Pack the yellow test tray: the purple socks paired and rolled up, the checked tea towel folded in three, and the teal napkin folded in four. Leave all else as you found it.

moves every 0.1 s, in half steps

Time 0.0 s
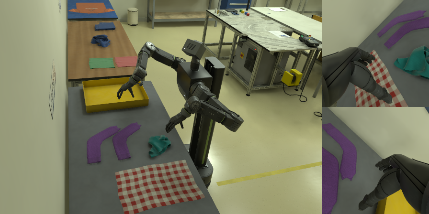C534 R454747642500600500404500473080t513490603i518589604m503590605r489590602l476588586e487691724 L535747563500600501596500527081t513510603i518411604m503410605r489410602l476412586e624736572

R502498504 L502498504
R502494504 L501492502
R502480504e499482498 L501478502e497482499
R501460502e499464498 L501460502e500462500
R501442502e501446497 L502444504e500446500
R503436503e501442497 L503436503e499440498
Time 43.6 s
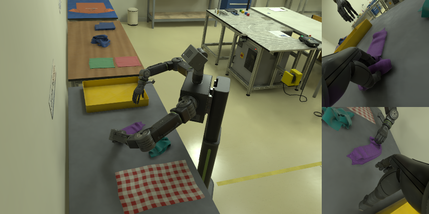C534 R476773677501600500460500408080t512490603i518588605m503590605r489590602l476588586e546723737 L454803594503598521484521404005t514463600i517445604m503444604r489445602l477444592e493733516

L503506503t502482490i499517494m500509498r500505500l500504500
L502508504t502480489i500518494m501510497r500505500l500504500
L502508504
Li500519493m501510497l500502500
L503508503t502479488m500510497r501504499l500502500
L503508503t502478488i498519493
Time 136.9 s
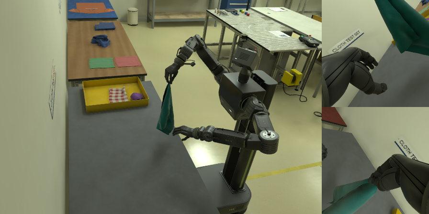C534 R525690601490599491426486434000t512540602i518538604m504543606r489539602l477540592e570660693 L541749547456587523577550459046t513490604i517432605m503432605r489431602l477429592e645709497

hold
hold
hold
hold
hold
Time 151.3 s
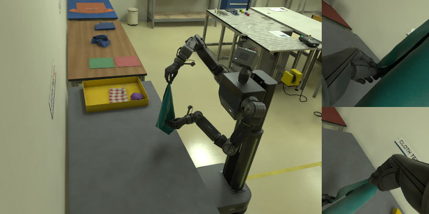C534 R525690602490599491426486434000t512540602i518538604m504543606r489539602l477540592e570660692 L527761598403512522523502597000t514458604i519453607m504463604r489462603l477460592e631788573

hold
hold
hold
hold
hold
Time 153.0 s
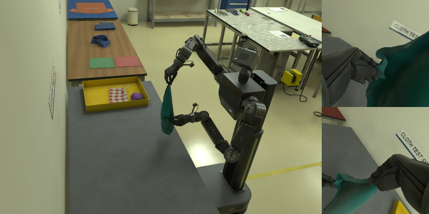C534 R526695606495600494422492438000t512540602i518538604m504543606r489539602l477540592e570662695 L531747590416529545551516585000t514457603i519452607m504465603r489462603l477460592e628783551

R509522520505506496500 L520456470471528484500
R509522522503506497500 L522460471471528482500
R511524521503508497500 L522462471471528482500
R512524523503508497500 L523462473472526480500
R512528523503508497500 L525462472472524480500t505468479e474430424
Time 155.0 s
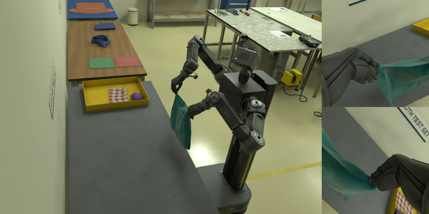C534 R538722628498600499409498458000t512541602i518538604m504543606r489539602l477540592e573668713 L557722566488591541596499529000t514454603i520450607m504464604r489462603l477460592e628714501

hold
hold
hold
hold
hold
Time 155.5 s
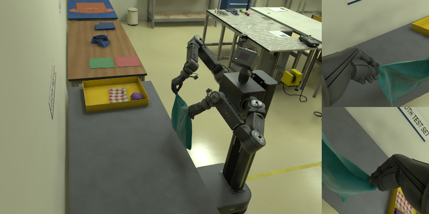C534 R538723628498600499409498458000t512541602i518538604m504543606r489539602l477540592e573669713 L557721566489591541596498528000t514454603i520450607m504464604r489462603l477460592e628713501

hold
hold
hold
hold
hold
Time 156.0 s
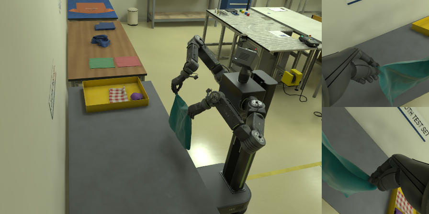C534 R538723628498600499409498458000t512541602i518538604m504543606r489539602l477540592e573669713 L557721566489591541596498528000t514454603i520450607m504464604r489462603l477460592e628713501

hold
hold
hold
hold
hold
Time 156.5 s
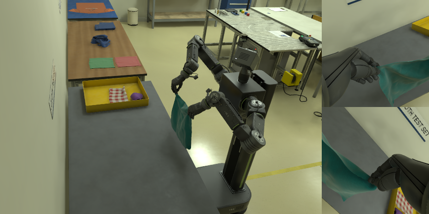C534 R538723628498600499409498458000t512541602i518538604m504543606r489539602l477540592e573669713 L557721566489591541596498528000t514454603i520450608m504464604r489462603l477460592e628713501

hold
hold
hold
hold
Li496528487
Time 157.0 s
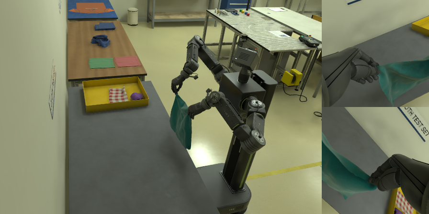C534 R538723628498600499409498458000t512541602i518538604m504543606r489539602l477540592e573669713 L557721566489591541596498528000t514454603i520450608m504464604r489462603l477460592e628713501

hold
hold
hold
hold
hold
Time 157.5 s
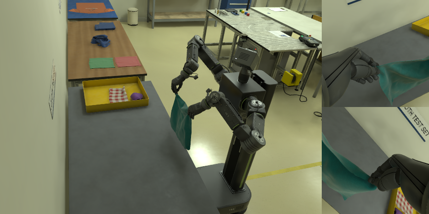C534 R538723628498600499409498458000t512541602i518538604m504543606r489539602l477540592e573669713 L557721566489591541596498528000t514454603i519450608m504464604r489462603l477460592e628713501

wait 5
R503500501 L503500501
R503510503499500498500 L503510501
R501522502501502497500 L501522502501500497500e507502495
R492542501500502496500 L494542501e512498497
R481558497 L481558497500500496500e511496495
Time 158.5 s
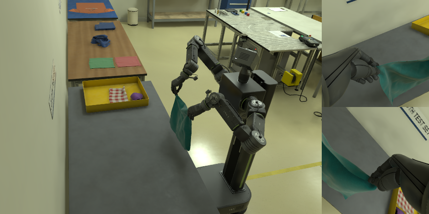C534 R538726628499600499409499459000t512541602i518538604m504543606r489539602l477540592e572669713 L557724566490591541596498528000t514454603i520449608m504464603r489462603l477460592e629713501

R464572492501500497500 L463572490e501502497
R445580484 L445578482
R425578478499500503500e447546464 L425578478501498502500
R408574474e442556462 L409574471500498504500
R396566471498500505500 L397566468498498505500
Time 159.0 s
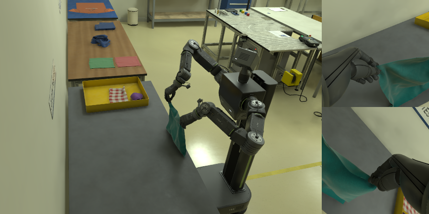C534 R527741625501600500409500459000t512541602i518538604m504543606r489538602l477540592e563676707 L545739563491590542596496529000t514454603i519450608m504464603r489462603l477460592e627716501

R389560469499500507500 L390560467498500505500
R387560470497500508500 L387560466496500506500
R389562469497500508500 L390562467499500507500
R392566470497500508500e459548435 L393566468497498508500
R395570469 L397572468499498507500
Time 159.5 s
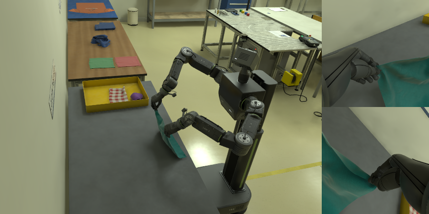C534 R504753618498600499409497459000t512541602i518538604m504543606r489538602l477540592e554686696 L523752556489591541596499528000t514454603i519450608m504464603r489462603l477460592e616723507

R398572470497500508500 L400574469497498508500
R403574472 L402576470
R406576475497500508500 L408578472
R411576475 L413580474499498507500
R415578475499500507500e482578423 L417582475
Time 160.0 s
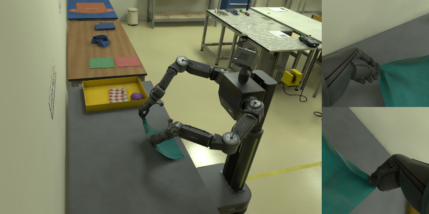C534 R484769612495600498409494458000t512541602i518538604m504543607r489538602l477540592e547699683 L503767550486591540596502528000t514454603i519450608m504464603r489462603l477460592e604729516

R422576477499502507500e488580422 L422582477497498508500
R442570481498500510500e490572432 L440574482497500508500
R466560491498500510500e496562460 L466564491497498508500
R503544503498500510500e498540501 L505546502495498509500
R540528513496502511500 L542530512496498511500
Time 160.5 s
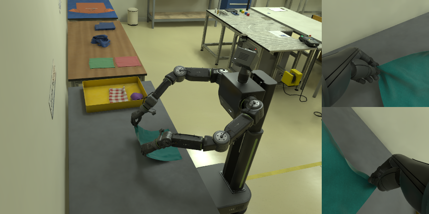C534 R474783609491600497410490458000t512541602i518538604m504543606r489538602l477540592e546712673 L492782547482590539596507529000t514454603i519450608m504464603r489462603l477460592e597736525

R575514522497502512500 L576516524496500511500
R600508529497500512500 L598510530498500512500
R612508532496500511500 L611510535498500512500
R615510533496500511500e512506580 L615514535498500510500
R615516533497500508500 L616518537499502507500
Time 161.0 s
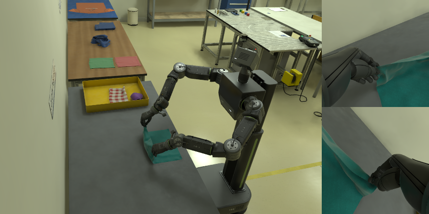C534 R491785614483598495410482459000t512541602i518538604m504543606r489538602l477540592e547712689 L509785552475590536594515529000t514454603i519450608m504464603r489462603l477460592e613741514

R615520533497500508500 L613522536499502507500
R607522532498500505500 L608524534499502507500
R598520530498500505500 L598522530499500507500
R578516523e511518530 L578518525e553514486
R558512519499500503500e507512517 L557514517
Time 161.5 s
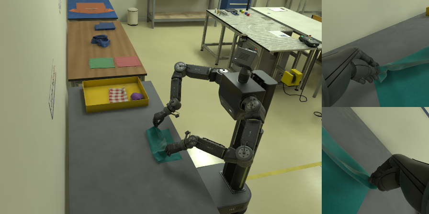C534 R511789620478597493411477460000t512541602i518538604m504543606r489538602l477540592e550716700 L530789558470589535594520529000t514455603i519450608m504464603r489462603l477460592e628747509

R535508511 L535508511
L518504505
L508502503500502500500
hold
hold
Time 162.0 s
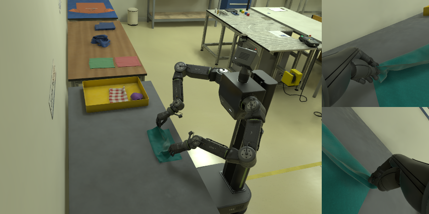C534 R515790622477597492411476460000t512541602i518538604m504543606r489538602l477540592e551717701 L534790559470589535594520528000t514454603i519450608m504464604r489462603l477460592e631746508

hold
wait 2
R513502505500500504500 L512500502499500503500
R526508510499500507500 L522504501499502507500
R548518516498500512500 L539508500497502512500
R562524523497502514500 L552514499497504514500
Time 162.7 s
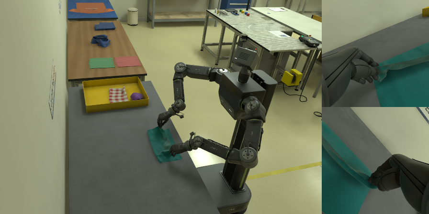C534 R518791623475596492412474460000t512541602i518538604m504543606r489538602l477540592e551719703 L536791559468588535593523527000t514454603i519450608m504464604r489462603l477460592e634747507

R569534525497502514500e509542511 L557522501496504515500
R567540524497502512500t505527484 L556530504497504512500t505470481m501506496
R554542518t504519489i498489494m500490494r500502501l500502500 L546536506t503479488i497522491m500502498r500497500l500498500
R539538514t502506498i499498498m500496497r500504501l500504500 L535536505t500495497i498515495m500497500l500497500
R525528509t501489502i500510501m501506499r500508500l500510500e509532505 L524528505t499513501i499502498m499489502r500491500l500491500
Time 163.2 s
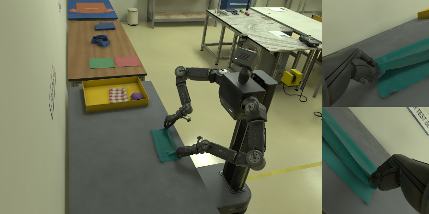C534 R530799627467594491414466461000t511541602i518539604m501544606r489540602l477542592e553727705 L546797560462586534592531525000t514455603i519449608m503464603r489460602l477459592e644751507

R516520506t502491503i500506501m503502499r500505500l500505500 L516520502t499510502i499507498m499493502r500497500l500497500
Rt502483504i500509501m502506499r500507500l500509500 Lt499516501i498504497m500488502r500493500l500494500
Rt502486502i500508500m501506499r500508500l500505500 Lt499518501i498498498m501486501r501493499l500494500
Rt500493500l500505500 Li499494498m501490500
Rm500502500l500504500 Lt500505500i500494500m500497500r500495500l500494500
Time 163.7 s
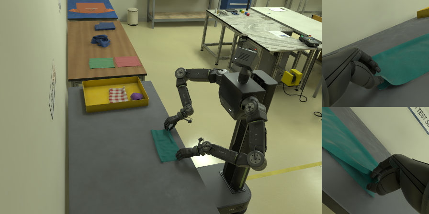C534 R532801627467594491414466461015t513525605i518552605m504553605r489552602l477552592e554730705 L548799560462586534592531525016t513476604i517451604m504446605r490450602l477449592e645752507

Rt499501499 Lt500498500i501497501
Rt500499500i500503500m500502500r500503500l500504500 Lt500499500i500496501m500499500r500496501l500495500
Rt500498500 Li500497501r500497500
Rt500497500i500503500m500503500r500504500l500503500 Lt500502500i500497500m500497500r500496500l500497500
Rt500497500i500503500m500503500r500503500l500503500 Lt500503500i500497500m500497500r500497500l500497500
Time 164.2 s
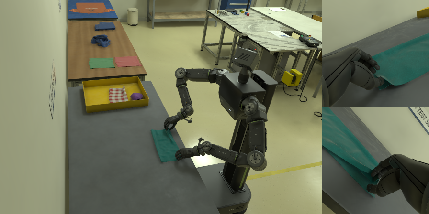C534 R532801627467594491414466461019t513524604i518555605m504555605r489556602l477557592e554730705 L548799560462586534592531525019t513477604i517445605m503445605r490445602l477443592e645752507

hold
hold
Rt500497500i499503500m500503500r500503500l500503500 Lt500502500i500498500m500498500r500497500l500497500
Rt500497500 Lt500503500i500497500m500497500
Lm500498500
Li500499500r500499500
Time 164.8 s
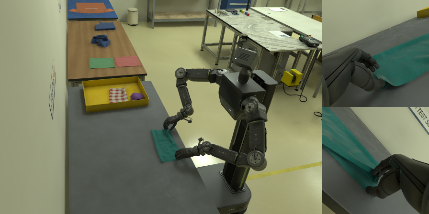C534 R532801627467594491414466461028t512519604i517560605m504560605r489560602l477562592e554730705 L548799560462586534592531525029t512481604i517440605m503440605r490440602l477438592e645752507

Rt500497500i500503500m500503500r500503500l500503500 L503498501t500503500i500498500m500498500r500497500l500497500
R502494504 L504492500i500498500m500497500
R502484506t500497500m500503500 L506484498i500498500
R505468511t500496500i500503500m500503500r500503500l500503500 L508468492t500504500i500496500m500496500r500497500l500497500
R504452514500496500500 L507454491497504499500t500502500i500497500m500498500
R504442509503486497500t500495500i500505500m500505500r500505500l500505500 L499444494490514498500t500505500i500495500m500495500r500495500l500496500
